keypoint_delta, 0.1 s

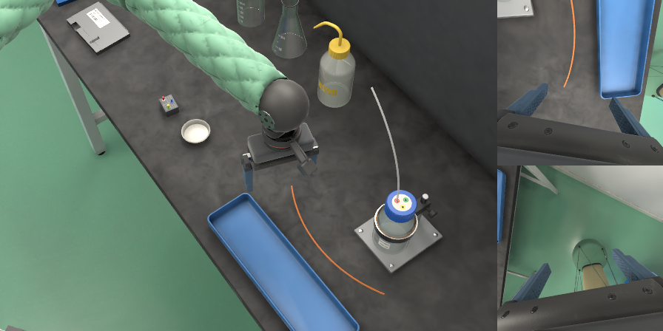R -315 817 183, 0 100 0, -34 0 -94, 110. L 17 1103 663, -3 100 -6, -95 -4 -29, 110. Camera 2007, -3 85 53, 100 4 0

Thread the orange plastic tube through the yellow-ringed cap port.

R500500500501500500501500500 L507496493503502510506497501
